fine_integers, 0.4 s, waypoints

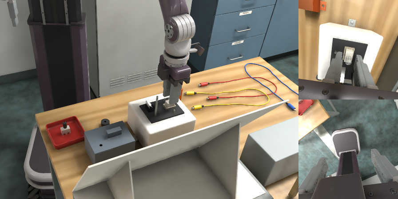R 349 -85 291, -1 0 -100, 0 -100 0, 94. L 502 421 137, 0 0 -100, 92 38 1, 27. Camera 1278 253 777, -76 10 -64, 8 99 7
34906,-8538,29130,31407,5,-171,9400,50200,42052,13719,17434,26114,81,2687

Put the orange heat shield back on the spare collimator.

34891,-8542,29137,31409,6,-167,9400,46106,43241,15922,17455,26126,62,2687
